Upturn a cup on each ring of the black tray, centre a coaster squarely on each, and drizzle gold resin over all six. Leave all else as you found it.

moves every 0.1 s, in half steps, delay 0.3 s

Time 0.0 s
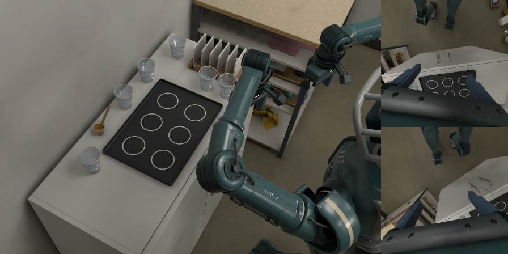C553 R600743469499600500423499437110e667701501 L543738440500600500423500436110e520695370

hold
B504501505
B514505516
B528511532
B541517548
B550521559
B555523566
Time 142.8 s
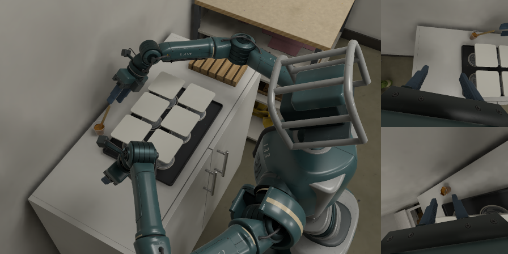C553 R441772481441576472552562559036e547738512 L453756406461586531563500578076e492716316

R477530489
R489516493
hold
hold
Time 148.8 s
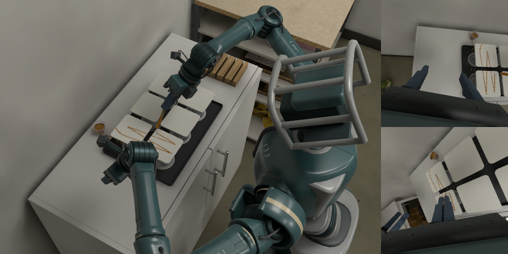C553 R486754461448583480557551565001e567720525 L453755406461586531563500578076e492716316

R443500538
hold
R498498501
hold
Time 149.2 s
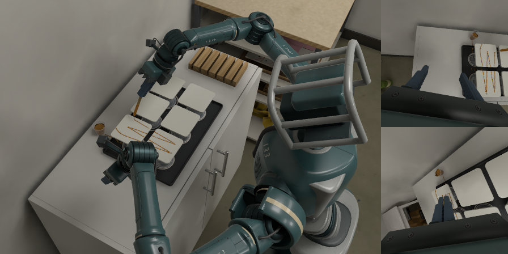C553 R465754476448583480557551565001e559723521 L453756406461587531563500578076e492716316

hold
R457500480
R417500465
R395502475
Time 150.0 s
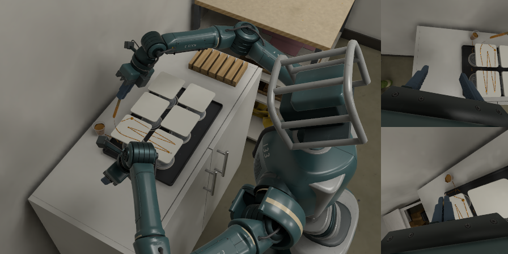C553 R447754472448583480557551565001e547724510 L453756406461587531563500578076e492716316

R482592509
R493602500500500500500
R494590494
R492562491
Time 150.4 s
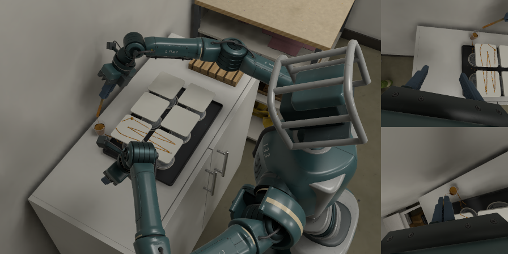C553 R435760477448583480557551565001e537728496 L453756406461586531563500578076e491716316

R497536495
R502492503
R507454507
R507420507
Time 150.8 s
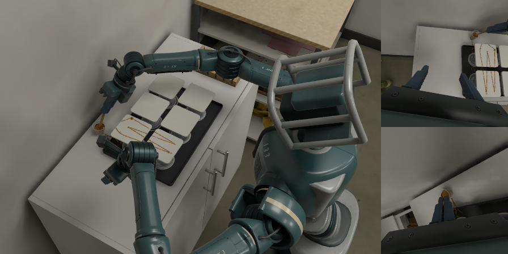C553 R433779476448583479556551565001e536738497 L453756406461586531563500578076e492716316

R505410504
R504404500
R510414496
R530444484
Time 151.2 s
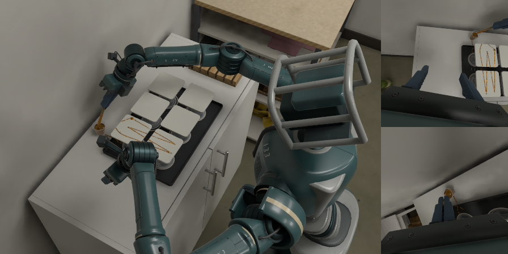C553 R434769478448583480556551565001e537734497 L453756406461586531563500578076e492716316

R555478471
R570498473
R578502485
R577502511
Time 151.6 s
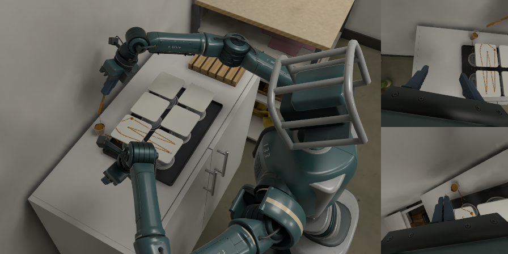C553 R439754475448583480556551565001e539725498 L453756406461586532563500578076e492716316

R579502540500500500500
R576500559
R577500563
R583502538e575500552
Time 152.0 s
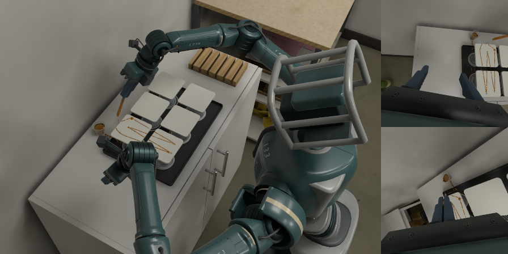C553 R455754475448583480556551565001e550724513 L453756406461586532563500578076e492716316

R592502497
R600500464
R604498455
R604498455
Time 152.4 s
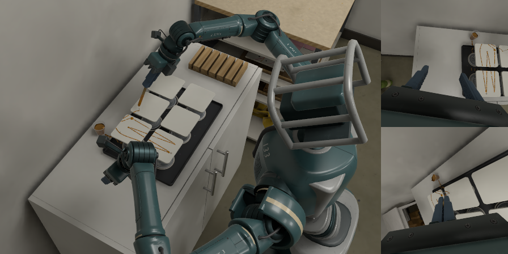C553 R472754484447583480556552565001e565725526 L453756406461587531563500578076e492716316

R601500454
R604500452e554486516
R604498452
R562500475
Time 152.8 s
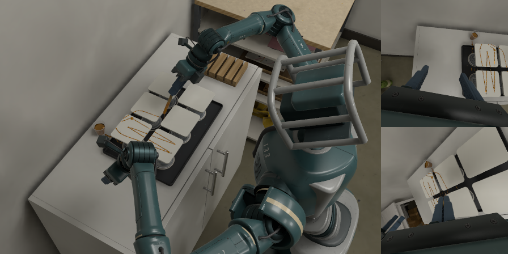C553 R494754475447583480556551565001e578724532 L453756406461586532563500578076e492716316

R482500521
R423502555
R406504565
R406502565
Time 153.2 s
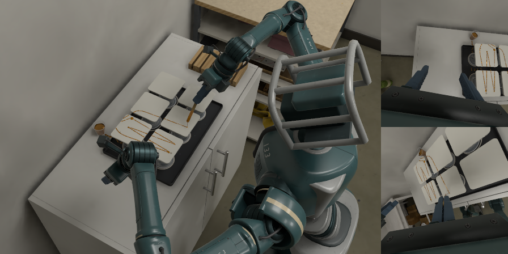C553 R510754468447583480556551565001e588722535 L453755406461586532563500578076e491716316

R405500563
R404500565
R404500565e449500478
R424500552
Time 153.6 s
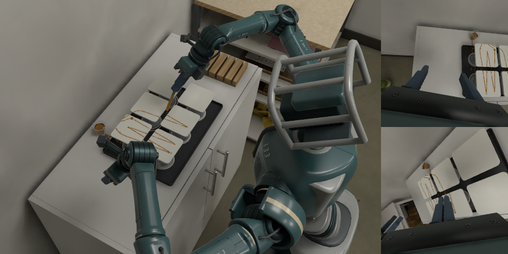C553 R490754482448583479557551565001e582725534 L453756406461586531563500578076e492716316

R462500526
hold
hold
hold
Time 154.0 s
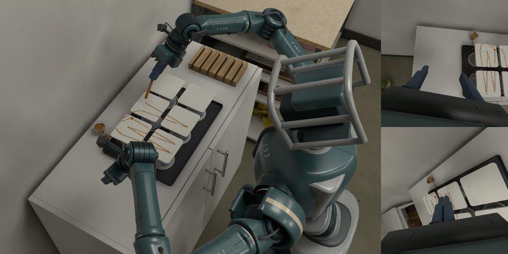C553 R473754493448583480557551565001e572726530 L453756406461587531563500578076e492716316

R541498482
R583498463
R604496455
R605498454
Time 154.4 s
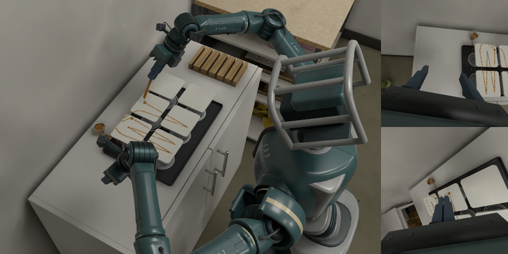C553 R474754493448583480556551565001e571726529 L453756406461587531563500578076e492716316

R607500452
R605500454
R605500454
R592500459e557492509
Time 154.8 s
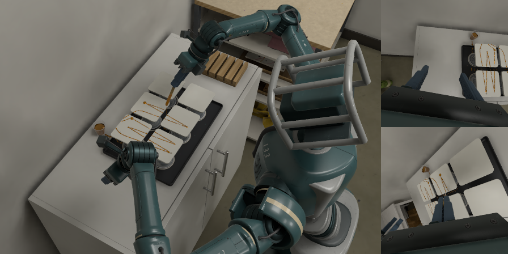C553 R495754484447583480556551565001e584726534 L453756406461587532563500578076e492716316

R527500498
R452500539
R409502561
R404502565
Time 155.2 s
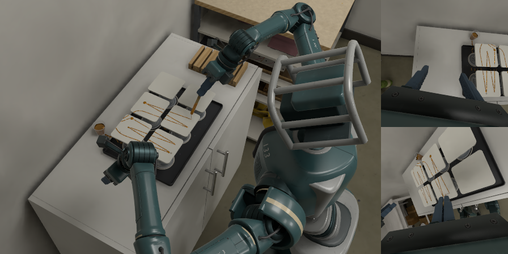C553 R514754476447583480556551565001e596725537 L453756406461586532563500578076e492716316

R406500565
R408502564
R405502563e443502484
R405500556e437496478
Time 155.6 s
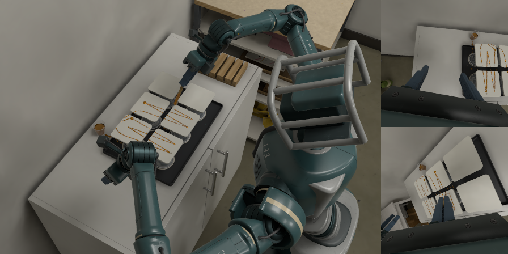C553 R499754486448583480557551565001e590727536 L453756406461586531563500578076e492716316

R415500508
R425500455
R430498426
R434498423
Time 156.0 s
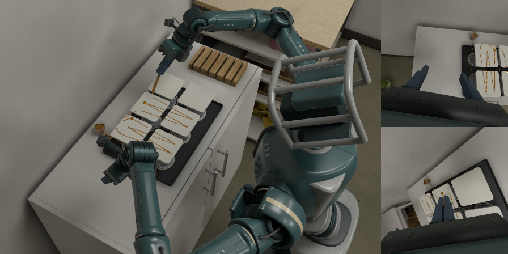C553 R478754500448583480557551564001e578727533 L453755406461586531563500578076e491716316

R432498425
R432500425
R432500425
R431500434
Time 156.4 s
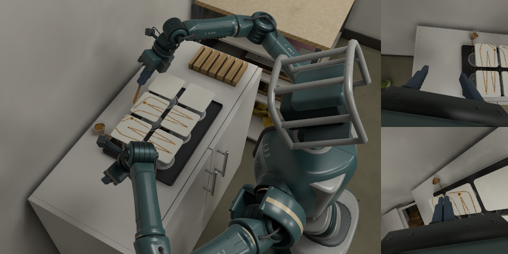C553 R463754485448583480557551565001e562725524 L453756406461587531563500578076e491716316

R426500475
R420502519
R428516540498500501500
R446538534
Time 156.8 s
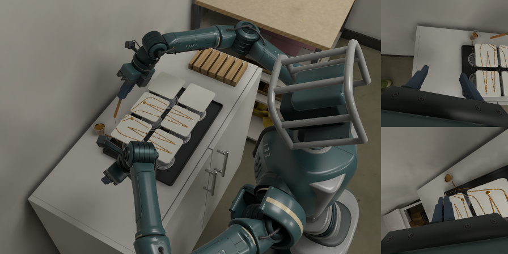C553 R449754471448583480556551565001e548724510 L453756406461586531563500578076e491716316

R468566520
R486586508
R494594499
R493584493
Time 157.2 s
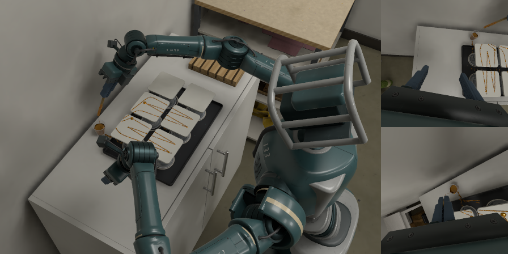C553 R435759477448583479556552564001e538727497 L453756406461586531563500578076e491716316

R495562492
R497536495
R500516500
hold
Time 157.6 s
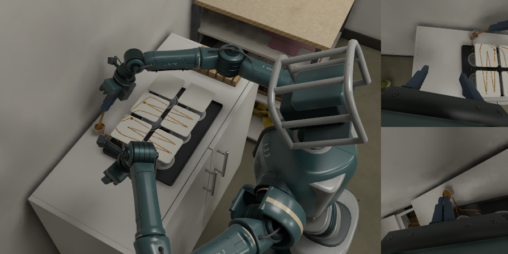C553 R433777477448583479556552564001e537736497 L453756406461586531563500578076e492716316

hold
hold
R503472505
R507442507
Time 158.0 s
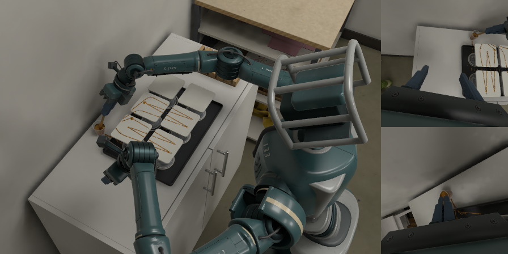C553 R433781476448583479556552564001e536739497 L453756406461586531563500578076e492716316

R507414507
R507404503
R511406495
R521418489
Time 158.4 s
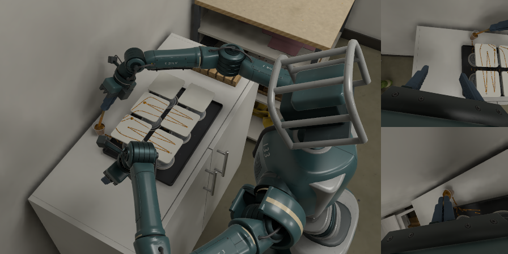C553 R434773477448583479556552564001e537736498 L453756406461586531563500578076e491716316

R545452477
R564482467
R576500481
R575502515
